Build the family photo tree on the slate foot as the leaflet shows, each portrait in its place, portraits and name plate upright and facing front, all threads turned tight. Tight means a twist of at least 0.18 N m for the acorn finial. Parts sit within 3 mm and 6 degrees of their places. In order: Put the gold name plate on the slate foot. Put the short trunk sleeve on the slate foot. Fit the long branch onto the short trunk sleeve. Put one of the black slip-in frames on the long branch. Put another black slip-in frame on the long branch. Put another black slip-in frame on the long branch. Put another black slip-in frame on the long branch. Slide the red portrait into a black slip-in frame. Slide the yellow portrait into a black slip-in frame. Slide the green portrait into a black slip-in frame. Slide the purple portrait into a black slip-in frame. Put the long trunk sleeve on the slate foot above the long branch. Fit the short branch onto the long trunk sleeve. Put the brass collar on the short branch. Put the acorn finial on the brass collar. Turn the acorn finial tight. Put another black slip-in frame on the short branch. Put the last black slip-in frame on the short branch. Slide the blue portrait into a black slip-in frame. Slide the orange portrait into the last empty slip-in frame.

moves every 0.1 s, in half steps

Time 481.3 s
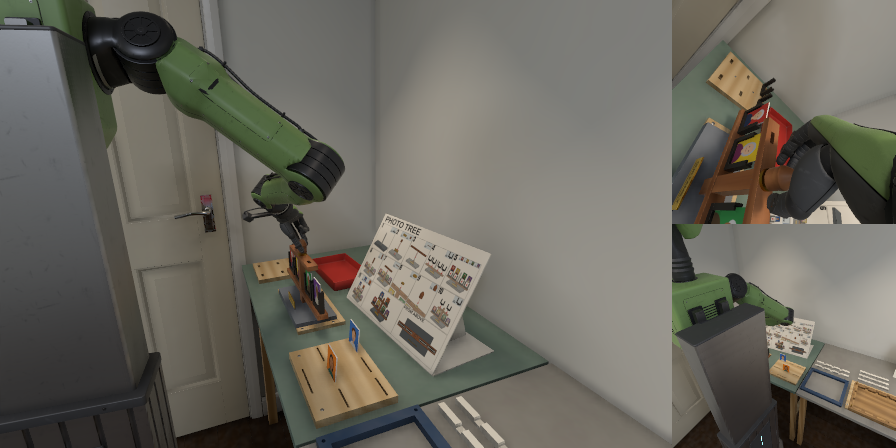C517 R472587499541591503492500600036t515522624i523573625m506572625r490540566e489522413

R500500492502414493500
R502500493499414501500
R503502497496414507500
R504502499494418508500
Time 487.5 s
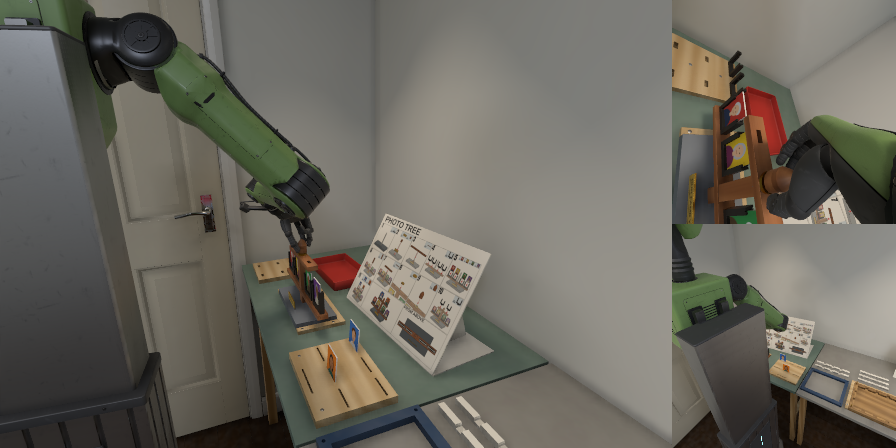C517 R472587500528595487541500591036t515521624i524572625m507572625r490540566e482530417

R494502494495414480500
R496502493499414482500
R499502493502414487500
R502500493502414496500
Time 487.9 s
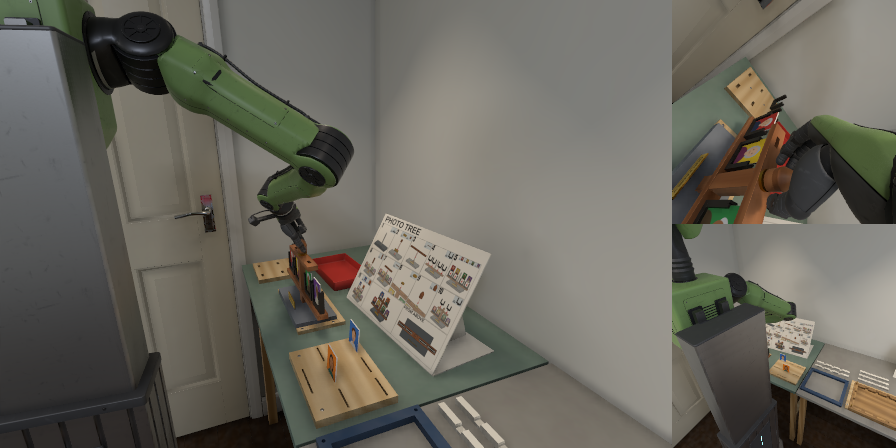C517 R471587499542590513470500595036t515521624i524572625m507572625r490540566e494515413

R503502494497414503500
R503502494494412506500
R504502496496414504500
R504500496504428499500
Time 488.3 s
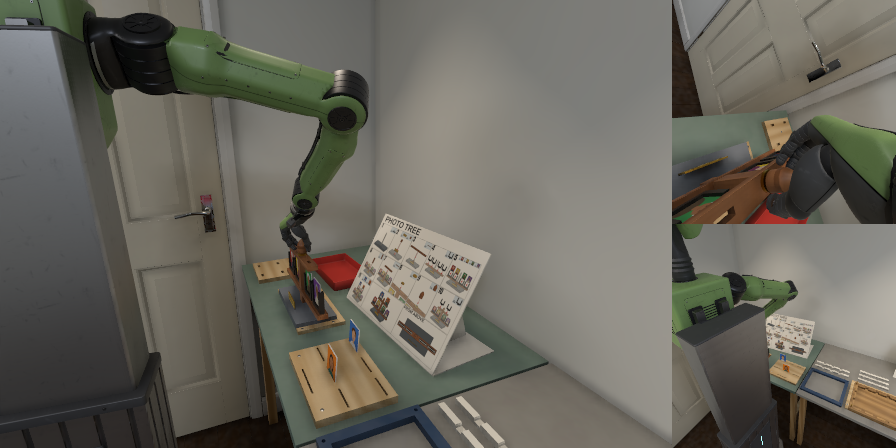C517 R471588499528591532423501564036t515521624i524572625m507572625r490540566e503492424

R504498496511442495500
R503498494513458493500
R502500496511472495500
R501502499506486497500
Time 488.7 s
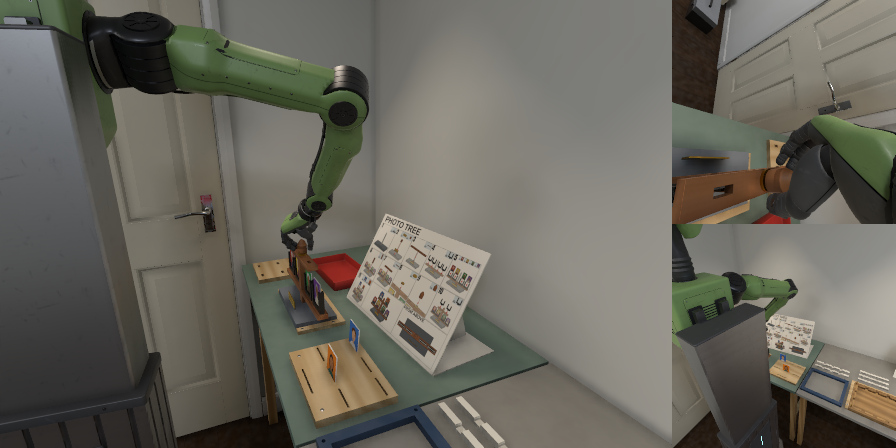C517 R472588498518586548406500534036t515521624i524572625m507572625r490540566e504490425

hold
hold
hold
hold
hold
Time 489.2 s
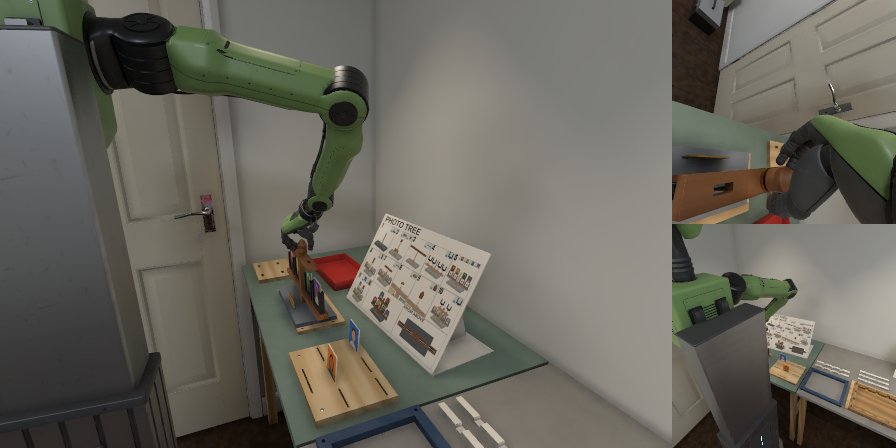C517 R472588499517586548406500534036t515521624i524572625m507572625r490540566e504490426

R499500501499504501500t500505500i500496500m500495500
R499500501499508501500
R497500500499506501500t500505500i500495500m500495500
Rt500505500i500495500m500495500
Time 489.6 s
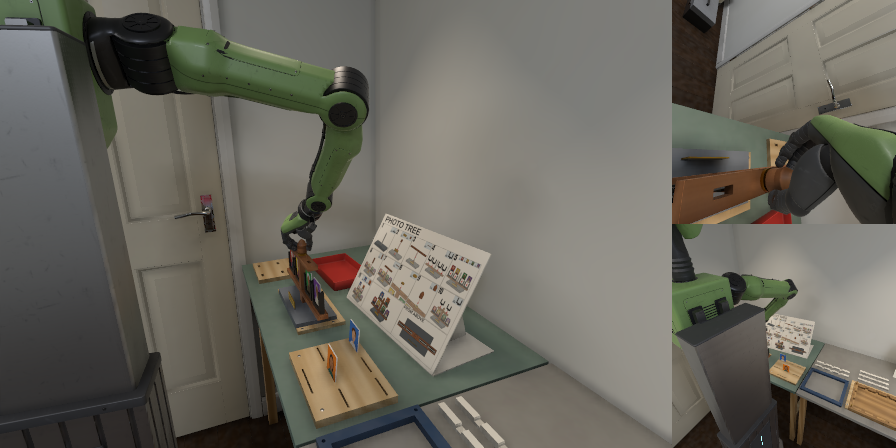C517 R472588499518587546407500537027t515526624i524568625m507567625r490540566e504490425

Ri500495500m500495500
R500500500500502500500t500499500i500495500m500499500
R500500503494516503500t500504499i500499500m500497499
R500498503489532505500t501511497i499497499m499494498r500500498
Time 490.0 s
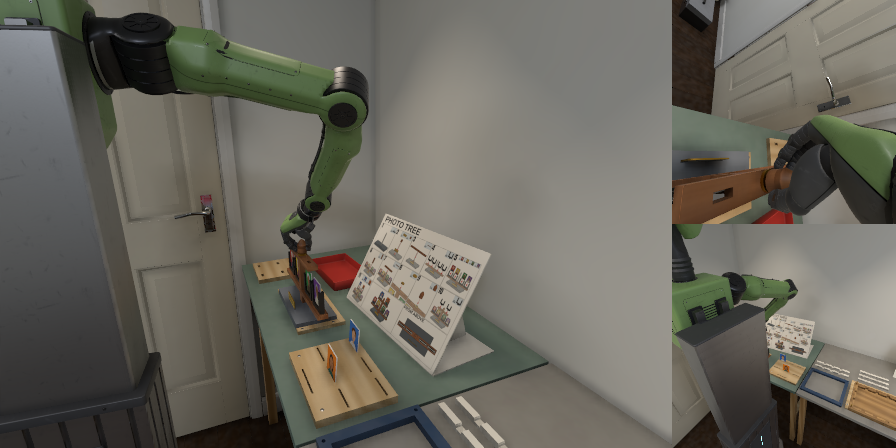C517 R471588499520588544409500541024t515526625i524564626m507566626r490540566e504490425

R498498504487552507500t501515496i499496498m499493497r500500497
R497498506490566507500t501513497i499494498r500500497
R496498504499572501500t501513497i499493498m500492497r500500497
R496498504504574496500r500500497
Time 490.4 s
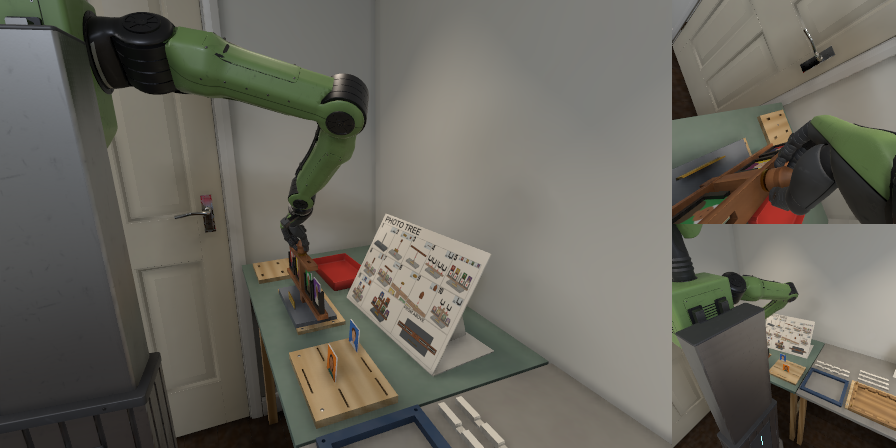C517 R472588499532591526436500577021t516529624i524565625m506565626r490540562e502496421

R496498504504576496500r500500497
R497498506501576499500t500514496i498492498m500491497r500500497
R498498507498574504500i498491498r500501497
R500498506498574510500t501515495i498490497m500490496
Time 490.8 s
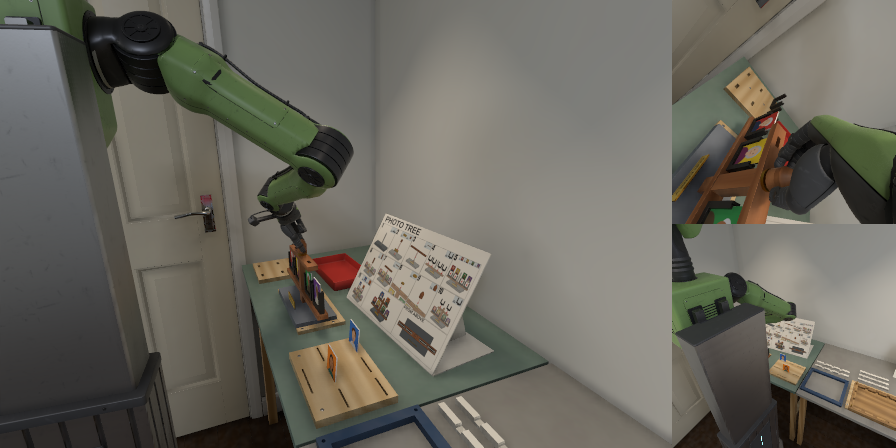C517 R471588499541591509479500598021t515529624i524565625m506565626r490540559e492518413

R503496506500574514500t502517495r500501498
R504496504501574516500r500501498
R506496503504572516500
R504496502507572516500
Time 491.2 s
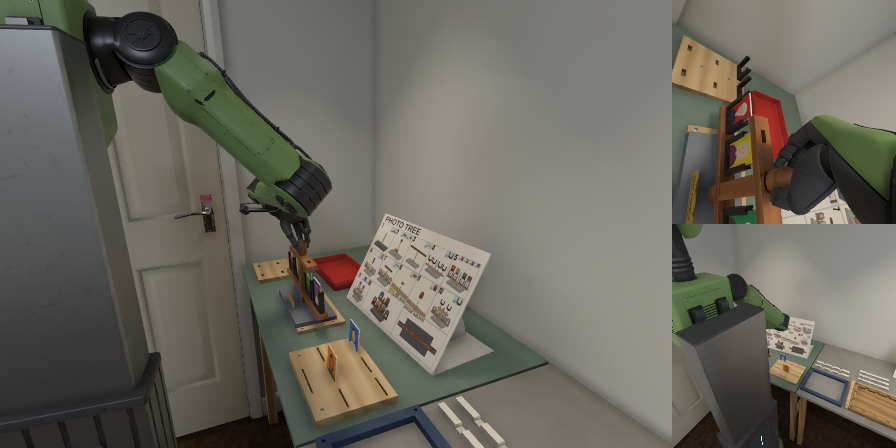C517 R471588499528595488539500592021t515529624i524565625m507565626r490542556e482530417

R506496500511572514500
R506496500512574513500
R506496497514574512500
R504496496515572510500
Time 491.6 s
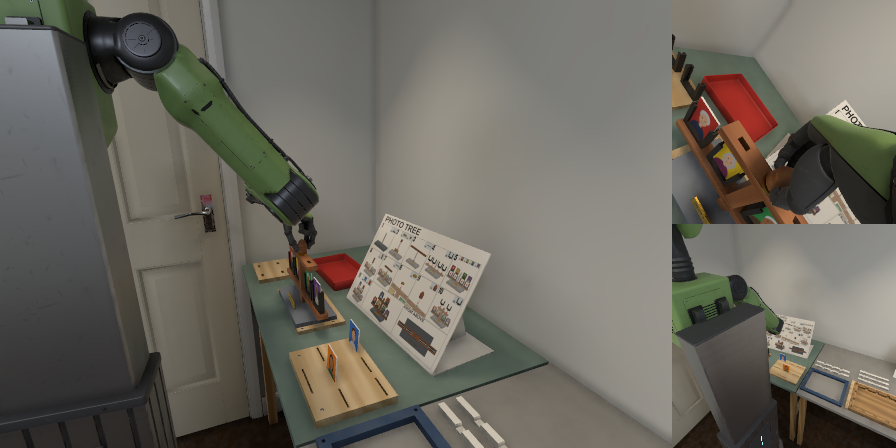C517 R472588500510599486581500559021t515529624i524564625m507565626r490542556e475535422

R503498497514562506500
R503498497513550505500
R502498496510538502500
R500498497507526502500
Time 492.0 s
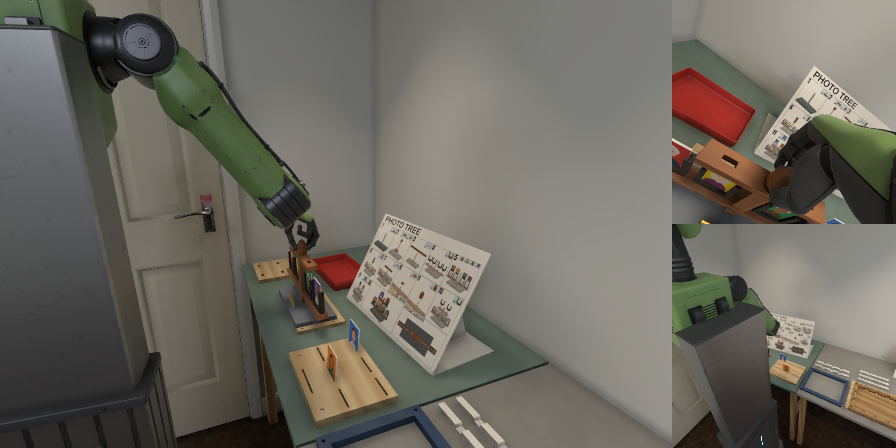C517 R472588500501600494597500524021t515529624i524564625m507565625r490542556e472538426

R500498497503514500500
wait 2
Rt501513496i499493498m499493497r500501500
Rt500504499i500498499m500498499
Rt500499500i500501500m500501500r500499500
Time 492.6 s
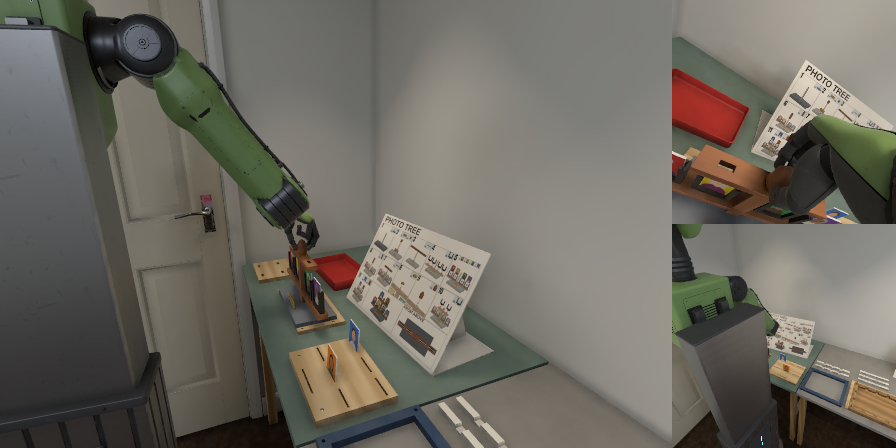C517 R472588499501600495598500517021t515528624i524565625m506565625r490543556e471538427

Rt500498500i500502500m500502500r500499500
Rt500497500i500503500m500503500
Rt500496500i500504500m500504500
Rt500495500i499506500m500506500r500499504
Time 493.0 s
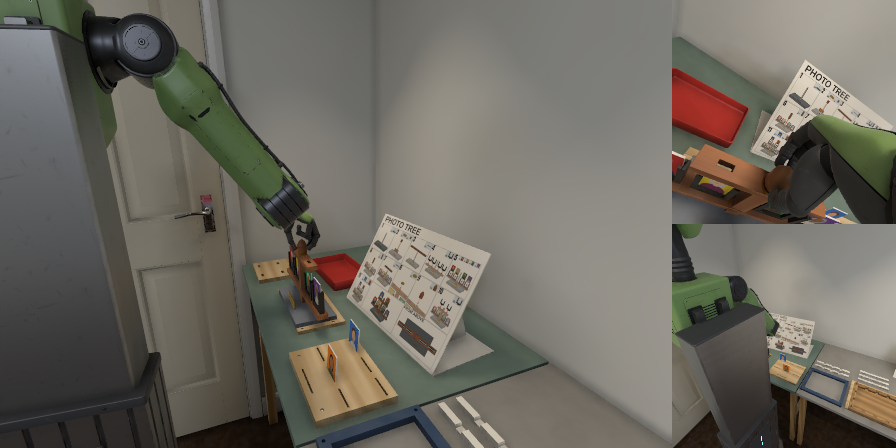C517 R472587499501600495598500517029t516525624i525568625m507568625r490542556e471538427

Ri499504500m500504500r500499507
Rr500499508
hold
R500500500500496500500r500500503
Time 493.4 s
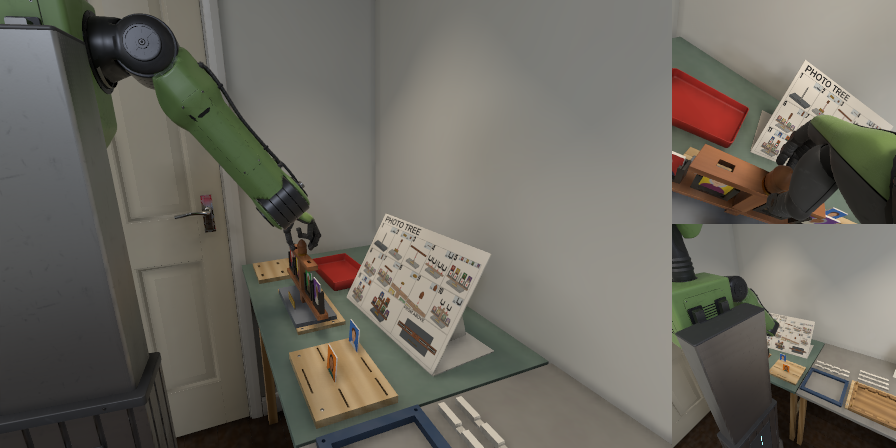C517 R472588499501600495598500518036t515521624i524572625m507572625r490540564e471538427

R499500501496478498500r500500502
R499502501492458497500
R499502501485436493500
R496502501480418488500
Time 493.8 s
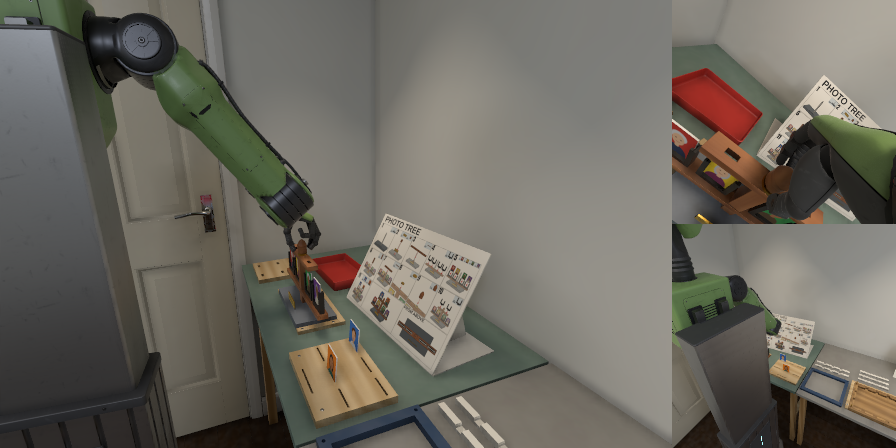C517 R472588499506599489589500545036t515521624i524572625m507572625r490540566e474536423

R493500501481410485500
R492502500483410483500
R493502498489410480500
R493502496492408480500
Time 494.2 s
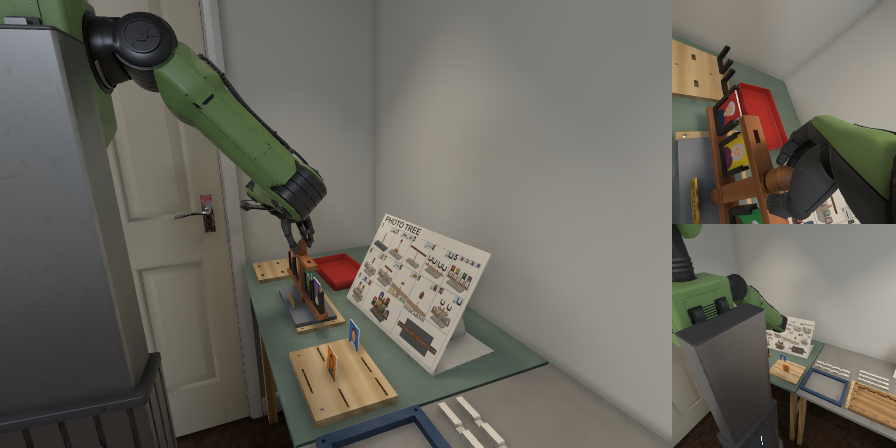C517 R472588499527595487542500591036t515521624i524572625m507572625r490540566e481530417

R494502494496408479500
R496502493499408482500
R497502491502408487500
R499502493502408493500
